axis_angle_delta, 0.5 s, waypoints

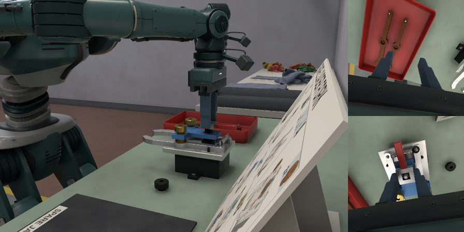R 520 -14 114, 0 0 -100, -2 -100 0, 31. L 460 242 152, 0 0 -100, 14 -99 0, 51. Base. Camera 727 -672 294, -40 89 -24, 91 40 -2

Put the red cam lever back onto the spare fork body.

right position: -0.1 0.0 -0.9; rotation: 0.96 -0.28 -0.05 0.5; gripper: 2.1
left position: 0.0 0.0 0.0
base: 0.0 0.0 0.0
